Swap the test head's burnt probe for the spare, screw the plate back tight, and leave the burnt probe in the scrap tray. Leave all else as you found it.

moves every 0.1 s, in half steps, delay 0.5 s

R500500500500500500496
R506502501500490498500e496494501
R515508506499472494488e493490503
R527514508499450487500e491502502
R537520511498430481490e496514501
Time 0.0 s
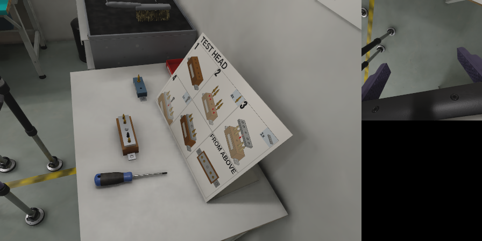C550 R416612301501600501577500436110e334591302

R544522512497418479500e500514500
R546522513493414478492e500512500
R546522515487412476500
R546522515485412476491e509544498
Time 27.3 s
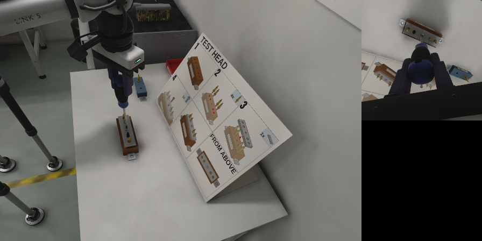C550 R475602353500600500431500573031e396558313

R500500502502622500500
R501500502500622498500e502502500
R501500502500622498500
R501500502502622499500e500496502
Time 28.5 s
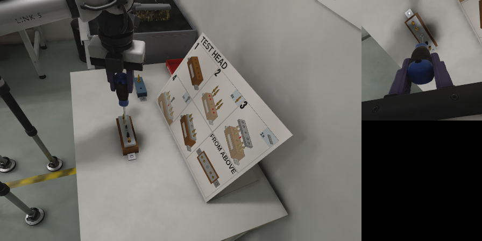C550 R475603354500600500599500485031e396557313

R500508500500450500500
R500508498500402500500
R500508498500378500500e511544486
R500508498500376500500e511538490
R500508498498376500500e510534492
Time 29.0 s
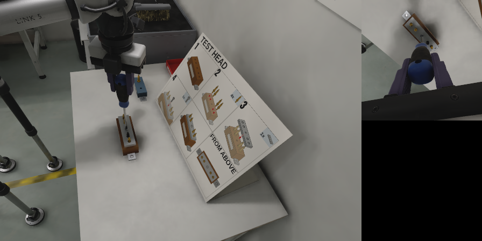C550 R475603354500600500598500482031e396557313

R500508498498374500500e505520495
R500508498498374500500e500506498
R500508498498376500500e503514497
R502508499498376500500e497504497
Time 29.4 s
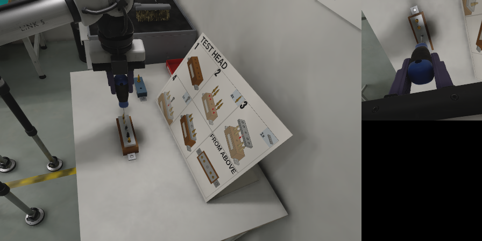C550 R475603354500600500590500544031e398564311

R502508499498374500500e500506498
R502508499498374500500e496496499
R504508499498374500500e500500500
R504508499500376500500e502508499
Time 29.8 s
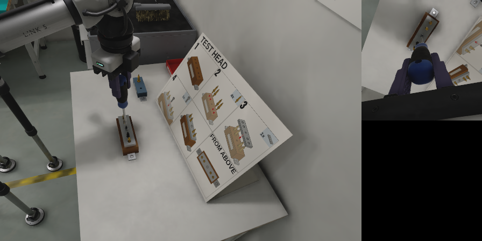C550 R474603353500600500524500597031e399567310

R504508499500376500500e500502500
R504508499500374500500e500508498
R502508500500374500500e499504498
R502508500500374500500e500504498
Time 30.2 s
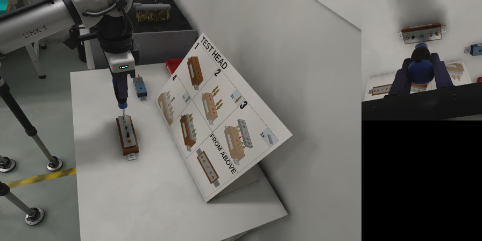C550 R475603353500600500441500581031e399566310

R501508502500376500500e500504498
R501508502500376500500e498500500
R501508502500374500500e502508499
R501508502500374500500e498500500
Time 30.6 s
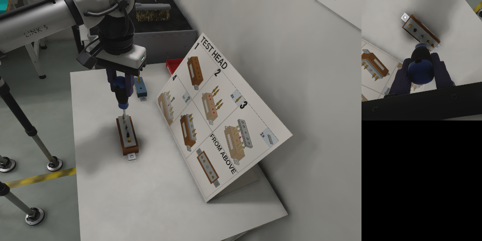C550 R475603353500600500400500507031e399567310

R501506502500382500500e500500500
R501500502500424500500
R502492500500476500500
R500490500502540500500e495480505
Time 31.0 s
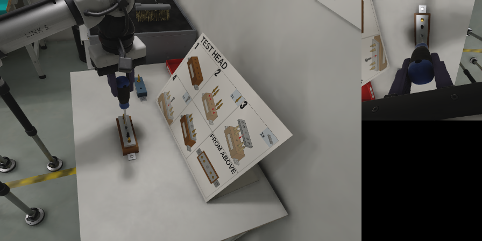C550 R475603353500600500430500429031e399566310

R500492500502590499500e488470506
R499498498500616498500e489476504
R499500498500622500500
R499500498502622500500e490470508
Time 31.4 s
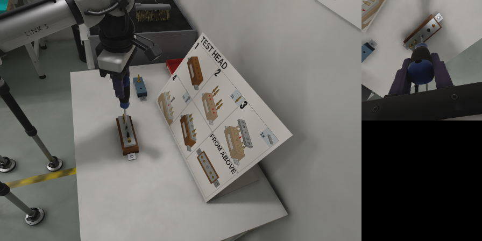C550 R475603354500600499488499401031e399566311

R500498500502622500500
R498498500500622498500e495488503
R498500500500622498500
R498500500502622500500e500506498
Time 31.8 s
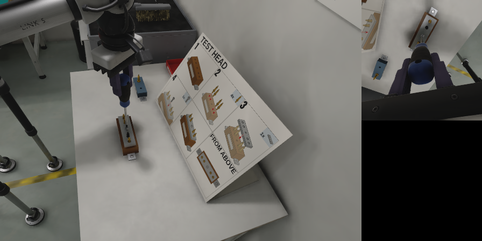C550 R475602353500600500432500427031e397561312

R498498500502622500500
R498500500502622500500e500502500
R498500500500622500500
R500500502500622500500e502504499
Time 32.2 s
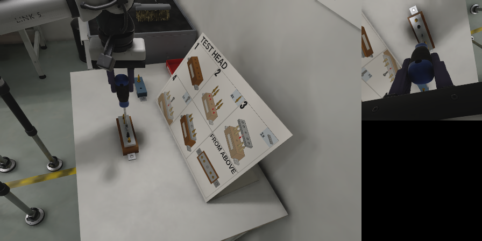C550 R475602353501600500400501505031e396557312

R500500502500624498500e502504499
R500500502502624499500e503510497
R500500502502622499500
R500500502502622500500e502502500
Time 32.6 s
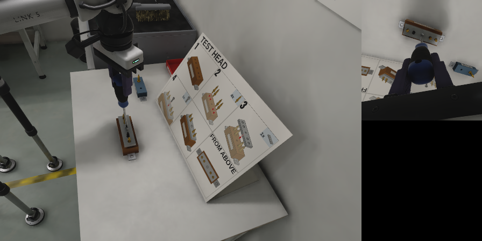C550 R475602353500600500439500579031e395557313

R500500502502622500500
R502500500502622500500e500496502
R502498500500622498500e502504499
R500498502500622498500
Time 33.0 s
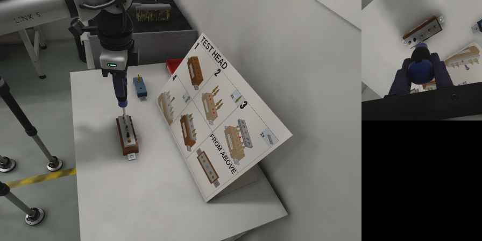C550 R475602353500600500522500598031e395557312

R500502500500614500500e504506499
R500508500500574500500
R502516500500530500500
R500512500500506500500
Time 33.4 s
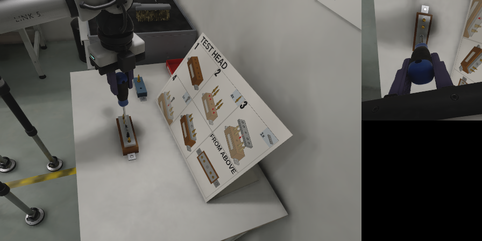C550 R475602354500600500588500547031e396557313

R500508500
hold
hold
R500508500500452500500
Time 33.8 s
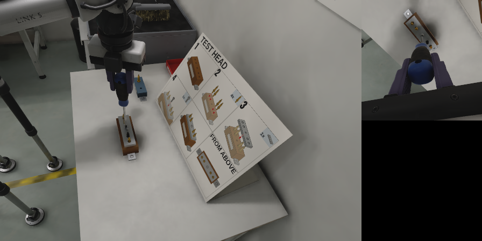C550 R475603354500600500599500484031e396558312

R500508498500402500500
R500508498500378502500e515544489
R500508498500376502500e512540491
R500508498498376500500e506526493
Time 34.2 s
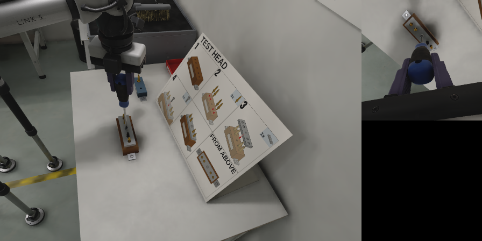C550 R475603354500600500598500482031e396558312

R500508498498374500500e499506498
R501508496500374500500e500508498
R501508496498376500500e496498499
R502508499498376500500e500506498
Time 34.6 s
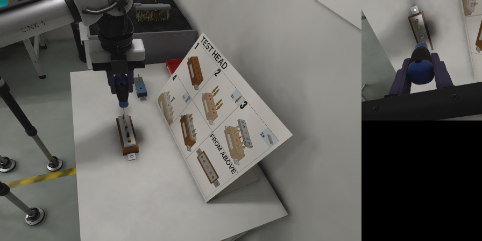C550 R475603354500600500589500545031e399565311

R502508499498376500500e498500500
R504508499498374500500e500500500
R502508499498374500500e501512496
R504508499498374500500e499504498
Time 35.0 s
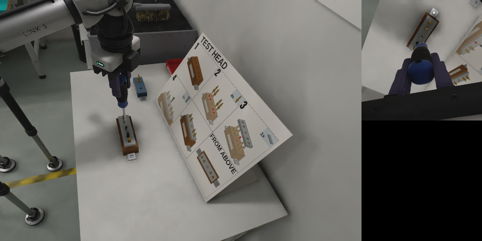C550 R475603353500600500523500597031e399566310

R504508499500376500500e500506498
R504508499500376500500e494496499
R504508501498376500500e498500500
R504508501500374500500e502508499
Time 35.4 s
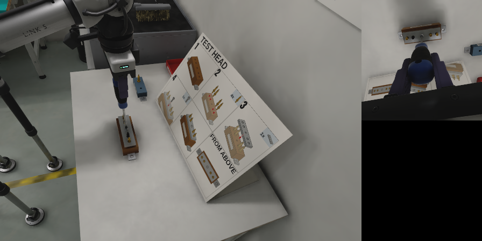C550 R475603353500600500441500580031e399567310

R504508501500374500500e499504498
R502508500500376500500e499510496
R501508502500376498500e497502497
R501508502500374500500e498500500
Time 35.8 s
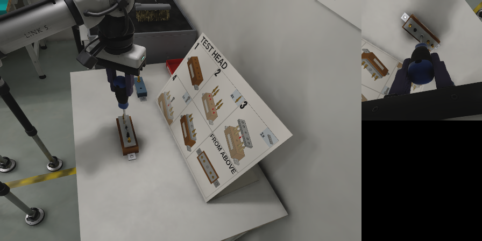C550 R475603353500600500400500507031e399566311

R501506502500382500500e502510499
R501498502500424500500
R502492500500476500500
R500490500502540499500e495484503
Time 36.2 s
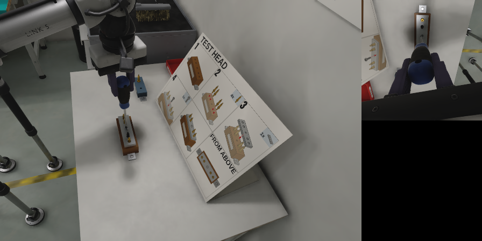C550 R475603353500600500430500428031e399567310

R498492500502590499500e487470503
R499498498500616500500e486464507
R500500498500622500500
R500500498500622498500
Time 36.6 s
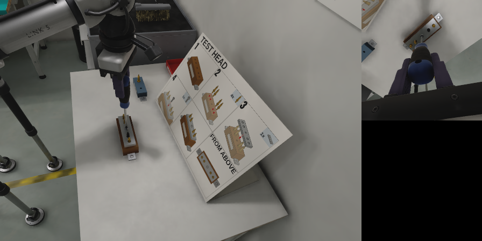C550 R476603353500600500488500401031e400567311

R498498500502622499500
R498500500502622500500
R498500500502622500500e497488503
R500498500500622500500
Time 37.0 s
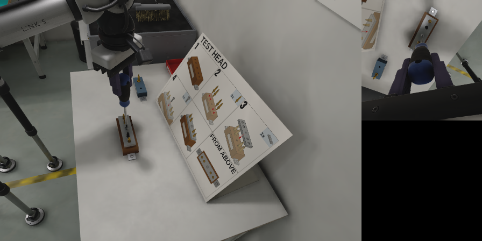C550 R475602353500600500432500426031e398561312

R498500500500622500500e498498500
R498500500500622498500
R498500501502622499500e499504498
R498498501502622500500e502506499
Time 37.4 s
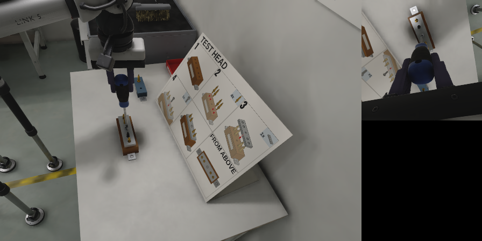C550 R475602353500600500400500504031e396558313

R500500502502622500500e505510497
R500500500500624500500e500504498
R500500502500624498500e500500500
R500500502502622499500e500500500
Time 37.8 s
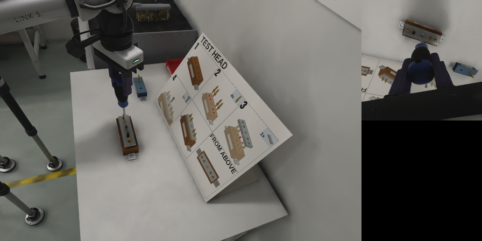C550 R475602353500600500439501579031e395556313

R501498502502622499500e500500500
R501498502502622500500
R501500502500622500500e499492504
R500500500500622498500e502504499
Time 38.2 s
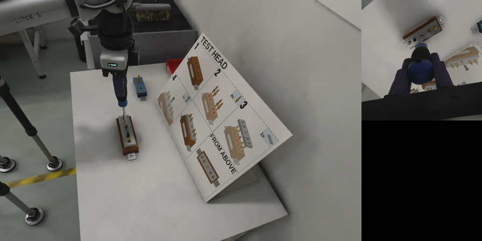C550 R475602353500600500521500598031e396558312

R500502500500614498500
R500508500502574500500
R500514500500530500500
R500514500500506500500
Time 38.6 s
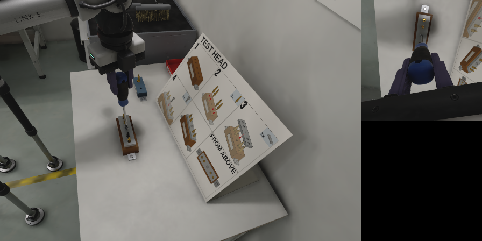C550 R475601354500600500588500547031e396556313

hold
hold
R502508500500450500500
R500508498500402502500e511534490
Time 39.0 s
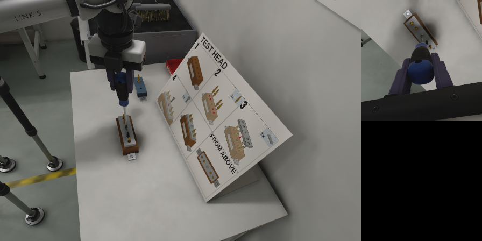C550 R475603354500600500599500484031e396556313

R500508498500378502500e511540488
R500508498500376500500e509542488
R500508498500376500500e512540491
R500508498498376500500e508528494
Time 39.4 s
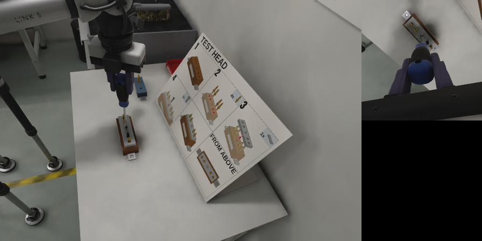C550 R475603354500600500599500485031e396558312

R500508498498376500500e500506498
R502508499498374500500e501512496
R503508497500374500500e500506498
R503508497500376500500e500506498
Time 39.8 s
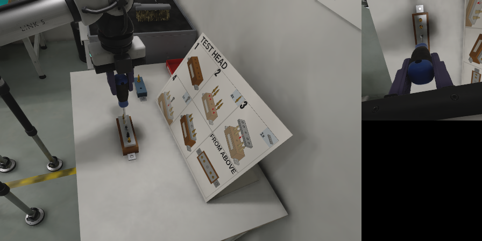C550 R475603354500600500577500564031e398565311

R502508499498376500500e498500500
R504508501498374500500e500500500
R504508499498374500500e504510499
R504508499500376500500e498500500
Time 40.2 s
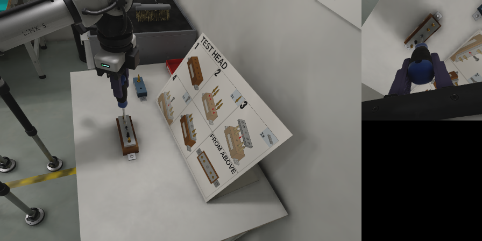C550 R475603353500600500501500600031e399567310

R504508499500376500500e499504498
R504508501500374500500e498498500
R504508501500374500500e499504498
R501508502500376500500e501514496
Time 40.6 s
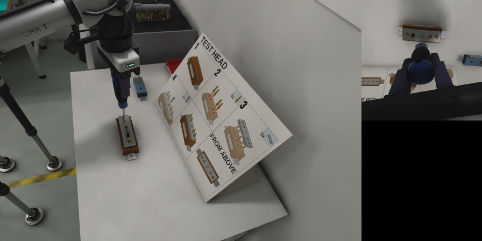C550 R475603353500600500424500565031e399567310

R501508502500376500500e497504497
R501508502500374500500e500506498
R501508502500374500500e499504498
R501506502500382500500e498500500
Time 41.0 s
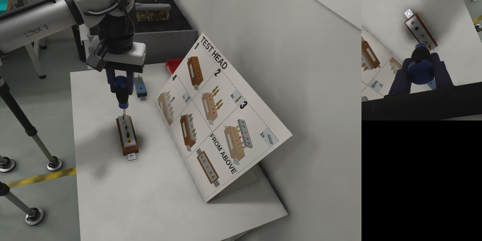C550 R475603353499600500401499484031e399566311

R501498502500424500500
R502490500502476500500
R502488500502540500500e495480505
R500492500502590499500e488468506
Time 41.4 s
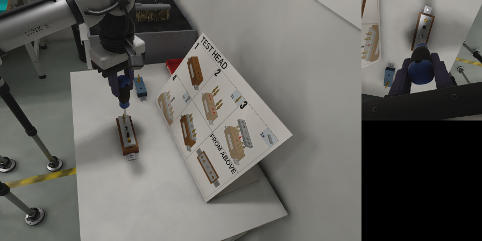C550 R475603353500600499449500414031e400566311

R498498500500616498500e489476504
R499500498500622500500
R499500498502622500500e488470507
R499500498502622500500
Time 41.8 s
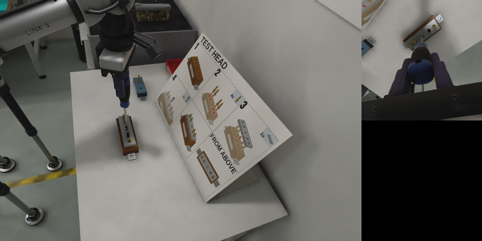C550 R476602354500600500486500401031e399564311

R498500500500622500500e495484505
R500500500500622500500
R500500500500622500500e500504498
R498498500500624498500
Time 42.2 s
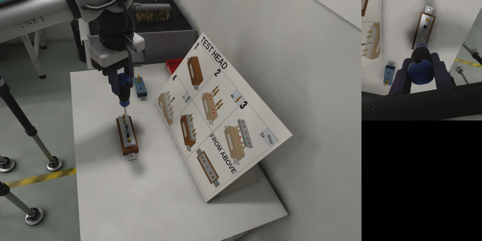C550 R475601353500600500418500442031e397559312

R498500501502622499500e499506498
R498500500502622500500e498500500
R498500500502622500500e502506499
R500498500500624500500e502504499
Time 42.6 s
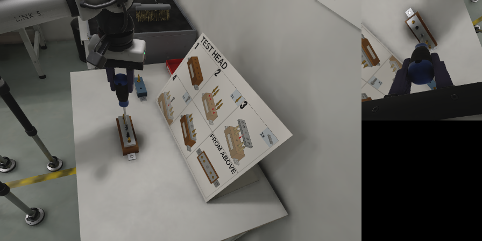C550 R475601353500600500403500525031e396556313

R500500502500622498500e500504498
R500500502502622499500e500504498
R500500502502622499500e500500500
R500500502502622500500e500496502
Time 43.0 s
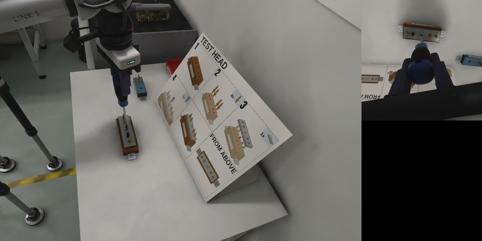C550 R475601353500600500457500590031e396557313

R501498502500622500500e501496502
R501498502500622500500e502500500
R502500500502624499500e500502500
R502502500502616499500e500504498
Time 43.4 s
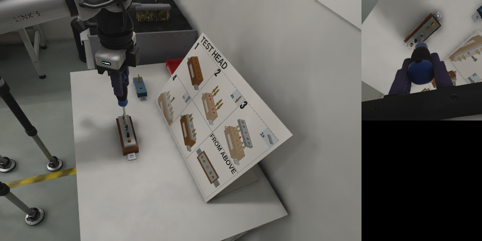C550 R475601353500600500541500591031e396558312

R500508500500574500500
R500516500500530500500
R500514500
hold
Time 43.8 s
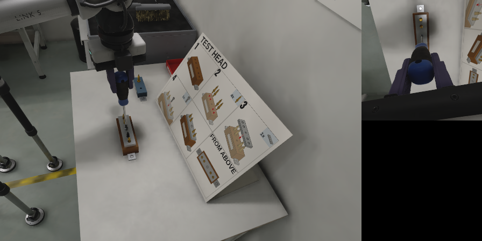C550 R475601354500600500596500528031e396557313

hold
R500508500500450500500
R500508500500402500500
R500508498500378500500e513542489
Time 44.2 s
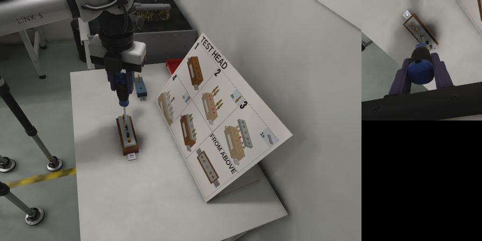C550 R475603354500600500599500483031e396558312

R500508498500376502500e510536492
R500508498498376500500e508530494
R500508498498376500500e501512496
R501508496500374500500e501510496
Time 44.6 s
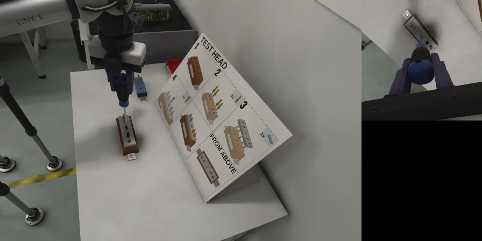C550 R475603354500600500600500505031e397561311

R503508497500374500500e499504498
R502508499498376500500e498500500
R502508499498376500500e500502500
R504508499498374500500e498500500
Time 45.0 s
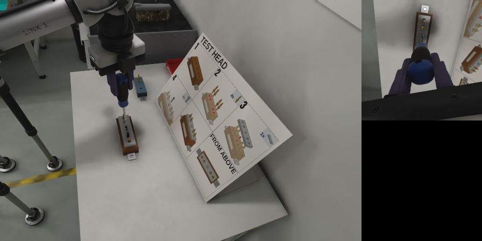C550 R475603354500600500561500579031e399566310

R504508499500374500500e501512496
R504508499500376500500e499502498
R504508499500376498500e499504498
R504508501500374498500e498500500
